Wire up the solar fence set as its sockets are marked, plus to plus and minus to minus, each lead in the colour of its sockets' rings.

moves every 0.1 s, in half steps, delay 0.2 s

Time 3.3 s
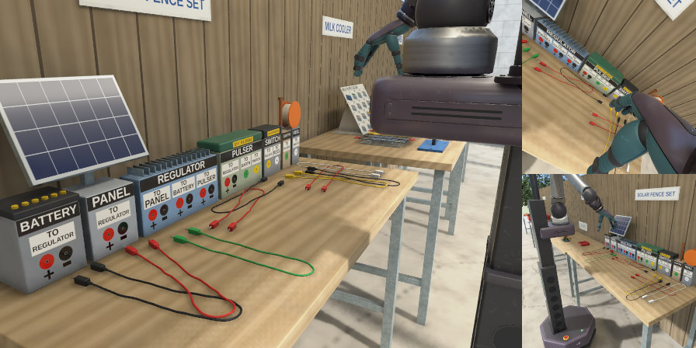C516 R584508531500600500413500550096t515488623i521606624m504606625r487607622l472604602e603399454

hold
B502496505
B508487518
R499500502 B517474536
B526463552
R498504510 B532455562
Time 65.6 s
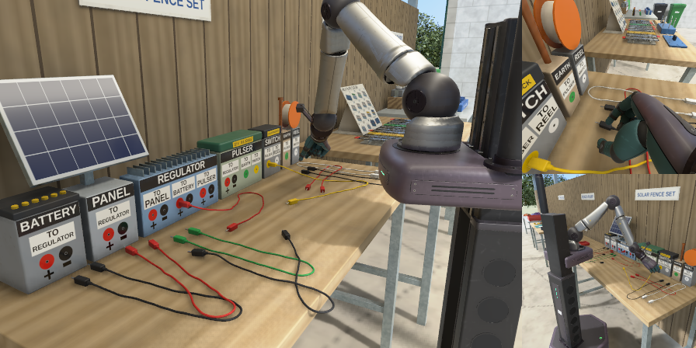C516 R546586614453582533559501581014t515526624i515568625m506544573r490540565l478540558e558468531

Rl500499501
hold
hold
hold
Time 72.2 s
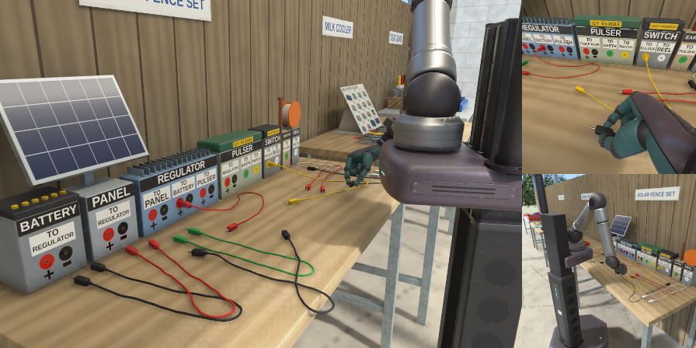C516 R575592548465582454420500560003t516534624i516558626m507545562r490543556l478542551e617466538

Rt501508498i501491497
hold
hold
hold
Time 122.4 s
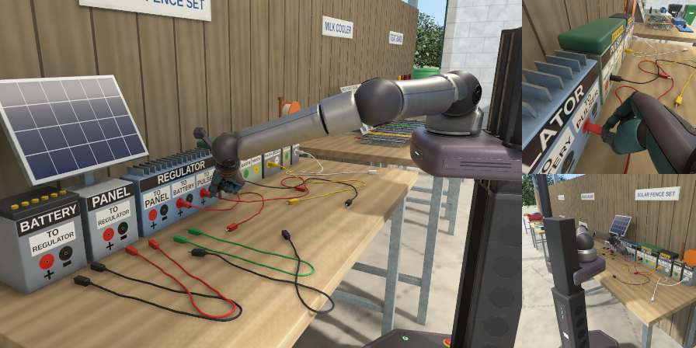C516 R471590524451582529550499586000t515542623i516552626m507544571r491540563l479539557e565521464

R477504510t501502499i501491497r500501499l500501499
hold
Rm500500501r500501501l500500501
R479504509t501502500i502491497m500500502
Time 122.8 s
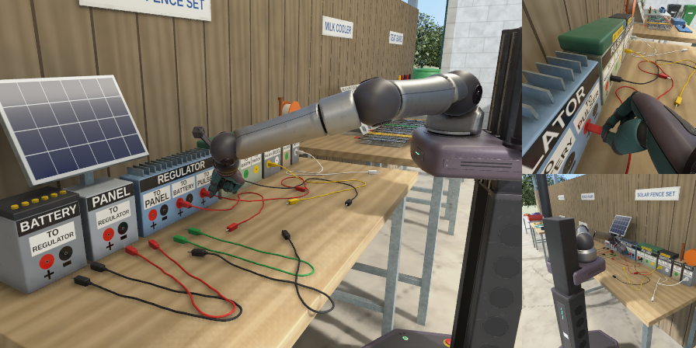C516 R471590524451582529551500586000t515542623i516553626m507544568r490541560l479540554e564521465

R487504506t501498501i501496499m500500503r500500502l500500502
R496504501t501490502i500507500m500500504r500500502l501499503
R503504498t501485501i499513499m499500505r500500502l501499504
R509502498t500486501i499514499r500500502
R513496497i499513499r500500502
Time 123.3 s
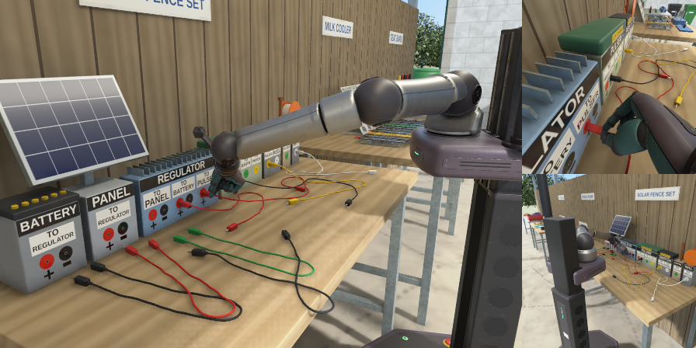C516 R471590524450582529550500586000t515537624i516555626m507543572r490541563l479539557e565521465

R519490495i499505500r500500502
R525480490i500501500
R534476491t500501500i500498501r500499501
R560466501t500501500e542472459
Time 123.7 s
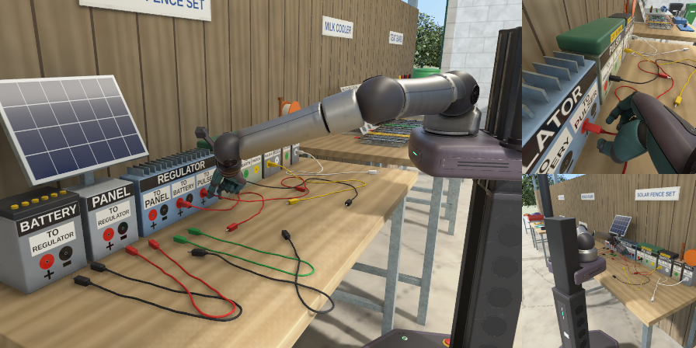C516 R472590524450582528550500587015t515526624i515569625m506544575r490541565l479539560e567520462

R588460514
R609464541
R613476566
R613490584
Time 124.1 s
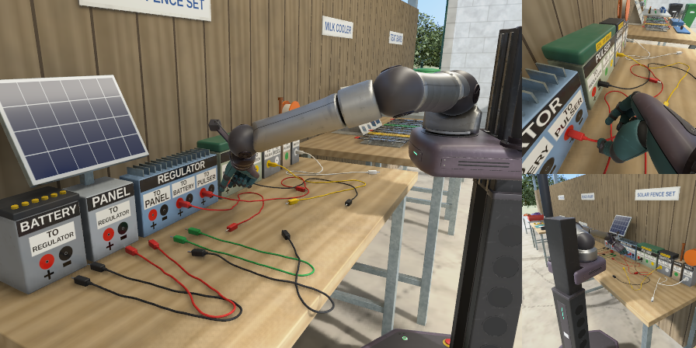C516 R483584524450582528549500587014t515527624i515568626m506543574r490540566l479539560e574515456

R606498589500498500500
R588500576500486500500
R569500561500472500500
R553498547502460499500
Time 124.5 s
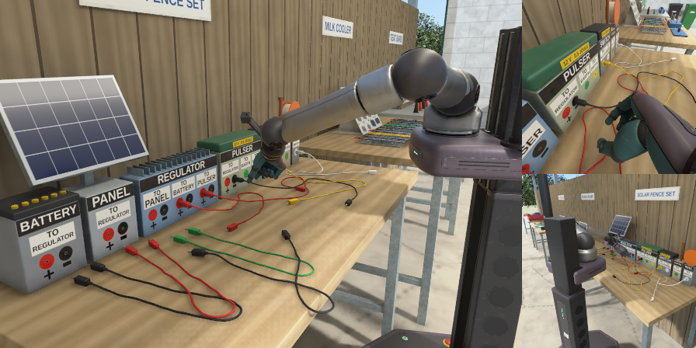C516 R499582536450582528549501587014t515527624i515567626m506543574r490540566l479539560e581506451

R546498542502454499500
R545498541500452500500
R542500540500452500500
R542498540500452500500
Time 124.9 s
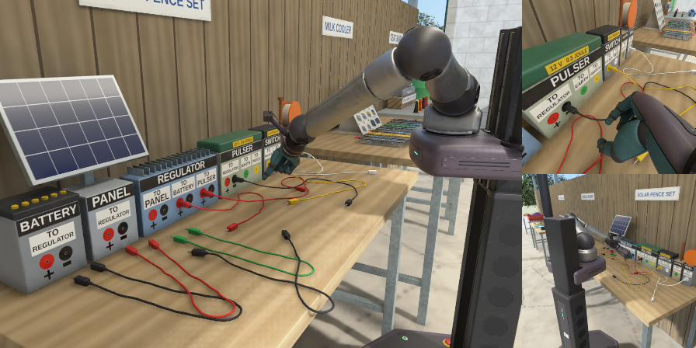C516 R510583545445582516527500596014t515527624i515567626m506543574r490540566l479539560e583496453

R541498539501452502500
R541498539500452503500
R541498539498452501500e449438619
R541498539498452501500
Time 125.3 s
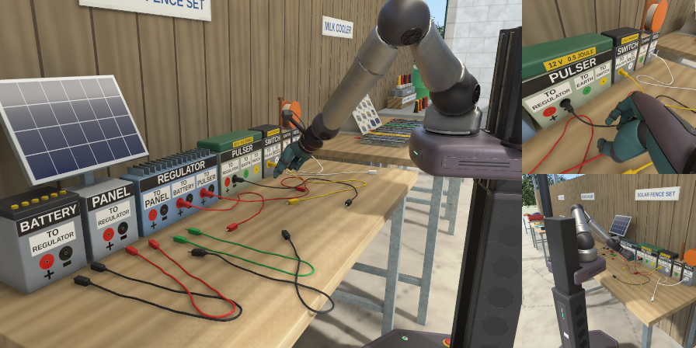C516 R517583551443582500499500600014t515527624i515567626m506543574r490540566l479539560e577481466

R540498537498450501500
R540498537498450501500
R538498539498450501500
R540498537498452501500
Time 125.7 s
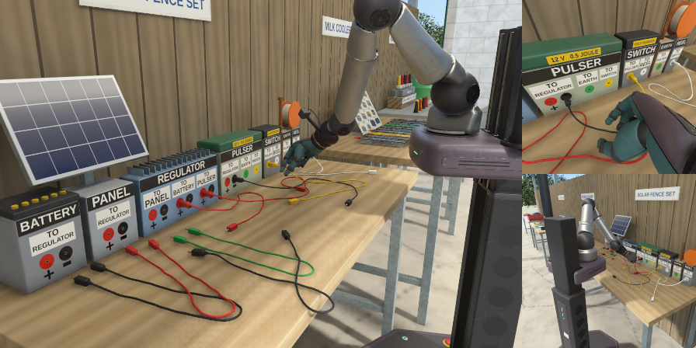C516 R523583556445582485474500597014t515527624i515567626m506543574r490540566l479539560e568472486

R541500539498452501500e461514602
R541500539500452500500e466524599
R540500540500452500500e469528596
R540500540499452498500e475530594
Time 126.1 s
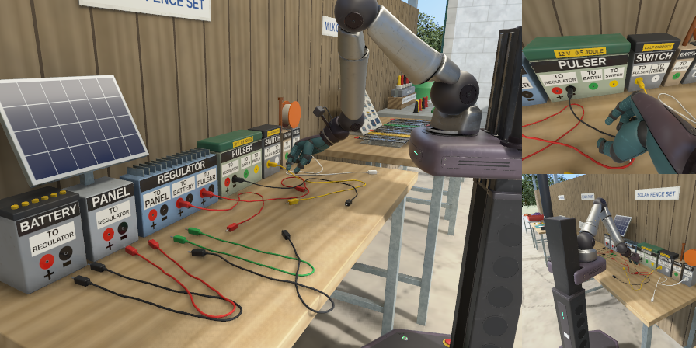C516 R531583563452582468445500583014t515527624i515567626m506543574r490540566l479539560e561471505

R538498539497452500500e478532591
R540500537497450500500e481536589
R540498537498450501500
R540500537500452500500
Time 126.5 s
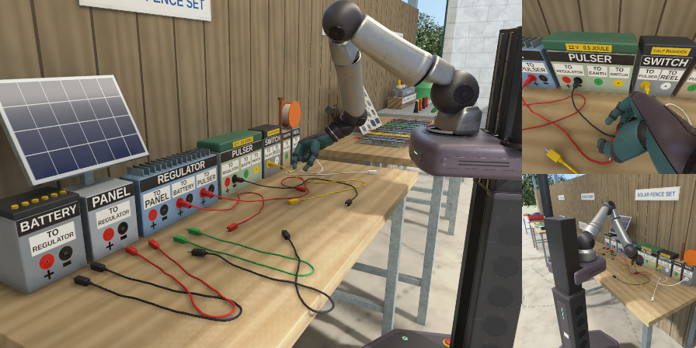C516 R537583569463582456424501565014t515527624i515567626m506543574r490540566l479539560e556476521

R540500537500452500500
R539500536500452500500
R537500537500452500500
R536498535500452500500e499540560
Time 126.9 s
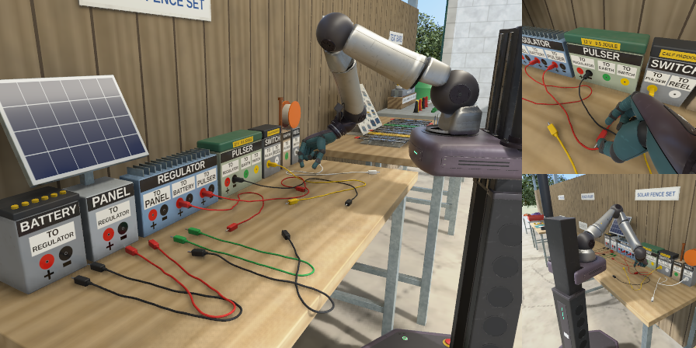C516 R544583575478582447408501540014t515527624i515567626m506543574r490540566l479539560e554482535

R537500537500452500500e498540552
R537500534500452500500
R537500534497452500500e512522557
R537500534497452500500e525502564
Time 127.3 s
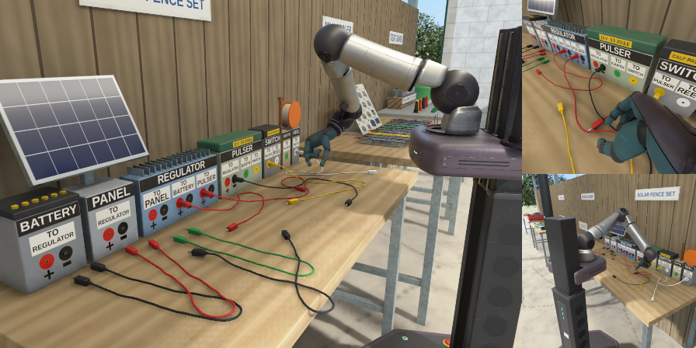C516 R550583580492582443401501516014t515527624i515567626m506543574r490540566l479539560e554488546

R537498534498452501500e535486567
R537498534500452500500e534490562
R536498533501452502500e534490555
R536500533500452500500e529498549
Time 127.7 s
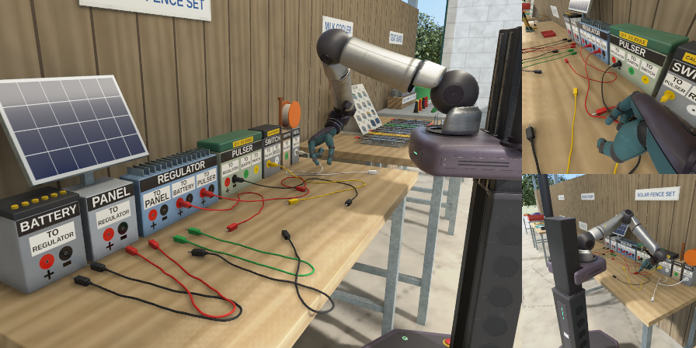C516 R558583587510581443401501484014t515527624i515567626m506543574r490540566l479539560e557490556

R536500533500452500500e529498546
R538498531500452500500e521506537
R536498530500452500500e514516530
R536498530500452500500e515512529
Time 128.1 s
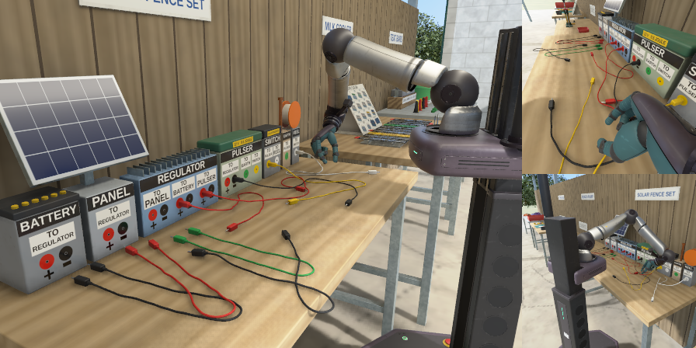C516 R564583593526581448410501456014t515527624i515567626m506543574r490540566l479539560e563490565

R536500530500452500500e517510528
R538498531500452500500
R539500530500452500500
R538498529500452500500
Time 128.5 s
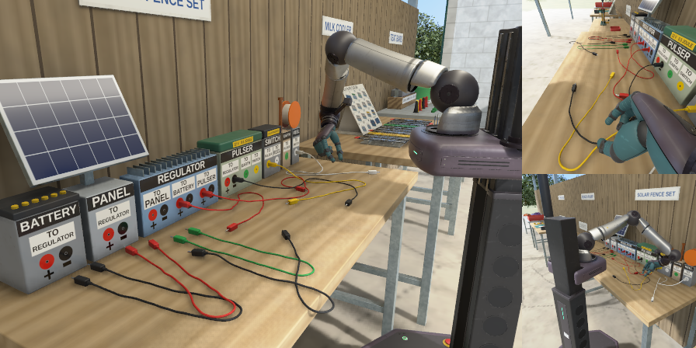C516 R570583598538581456424501435014t515527624i515567626m506543574r490540566l479539560e566491571

R538500529500452500500
R538500529500452500500
R538502529500450500500
R540502527500450500500
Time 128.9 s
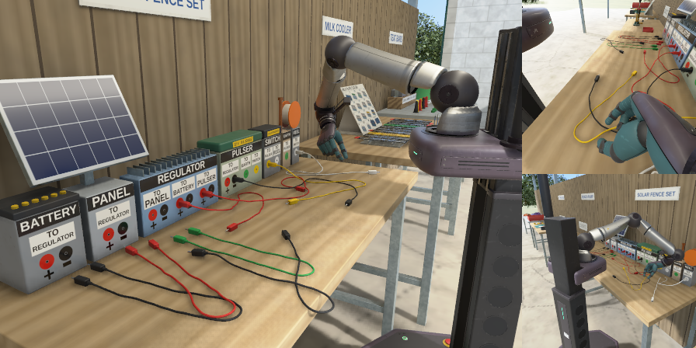C516 R578583605550581470448500415014t515527624i515567626m506543574r490540566l479539560e566494572

R538504529500450500500
R540504527502452499500e480520485
R540508527502452499500
R540510527502452499500
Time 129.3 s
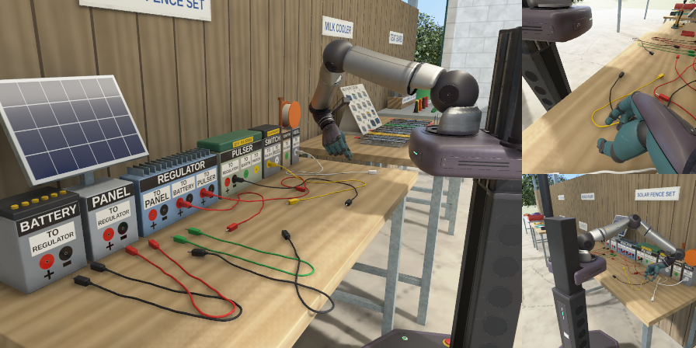C516 R584584610556581484472500404014t515527624i515567626m506543574r490540566l479539560e564497572

R541512529500454500500
R545514534500464500500
R550518537500476500500e498526507
R545520534e501534514
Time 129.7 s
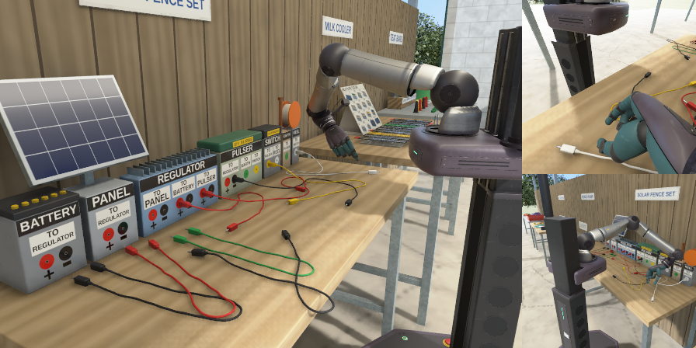C516 R590585615558581500499501400014t515527624i515567626m506543574r490540566l479539560e561500569

R534516527500494500500e500534513
R520510515
hold
hold
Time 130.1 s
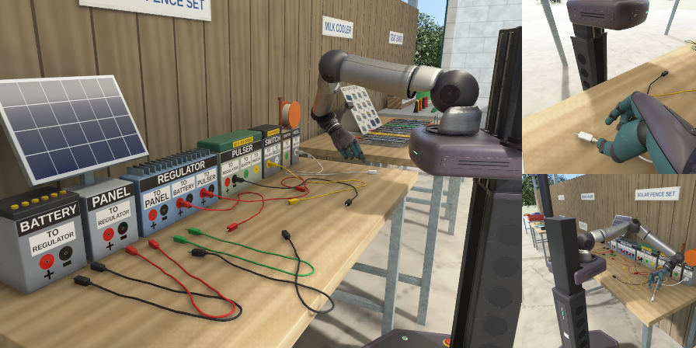C516 R598589622558581506510500401014t515527624i515567626m506543574r490540566l479539560e561504570

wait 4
R502500496
hold
hold
hold
R516504500500502500500
R531512501
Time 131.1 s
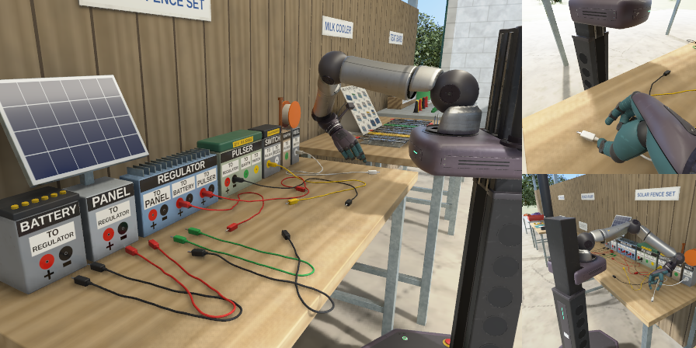C516 R599589622558581506511500401014t515527624i515567626m506543574r490540566l479539560e561506571

R551528503
R555540505500502503500
R542550502
R526550500
